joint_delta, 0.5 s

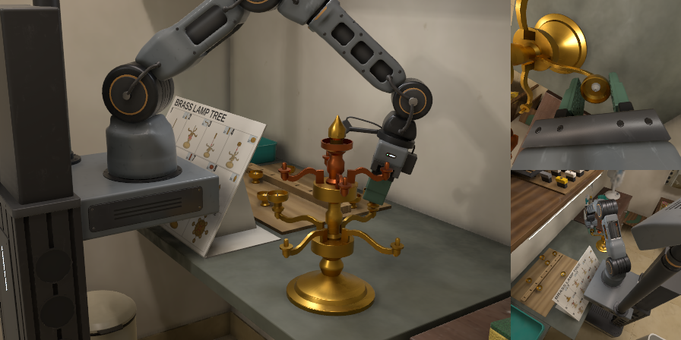R joints 44 44 88 -3 65 3, 389 -329 164, -23 17 -96, 71 70 -5, 40. Torso joints 575. Base. Camera -419 -1150 533, 53 80 -28, 84 -55 1

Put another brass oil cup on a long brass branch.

R500505499500496500513 B500500500
